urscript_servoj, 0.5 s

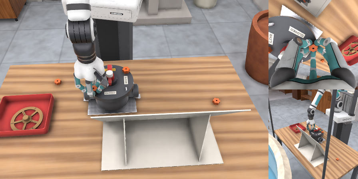R joints -15 26 121 0 33 112, 488 112 125, 0 0 -100, -13 -99 0, 22, tips 0 -19 146, 18 -6 146, 10 15 146, -12 15 146, -17 -5 146. Torso joints 726. Camera 969 345 724, -64 -11 -76, -17 99 1
servoj([-0.2556, 0.4466, 2.1168, -0.0036, 0.5767, 1.9611])
rq_move(220)
set_thumb([0.000, -0.019, 0.146])
set_index([0.018, -0.006, 0.146])
set_middle([0.010, 0.015, 0.146])
set_ring([-0.012, 0.015, 0.146])
set_little([-0.017, -0.005, 0.146])
set_torso([0.726])

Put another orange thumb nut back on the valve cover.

servoj([-0.2557, 0.4467, 2.1151, -0.0022, 0.5793, 2.6196])
rq_move(217)
set_thumb([0.000, -0.020, 0.146])
set_index([0.018, -0.006, 0.147])
set_middle([0.011, 0.016, 0.146])
set_ring([-0.013, 0.016, 0.147])
set_little([-0.019, -0.005, 0.146])
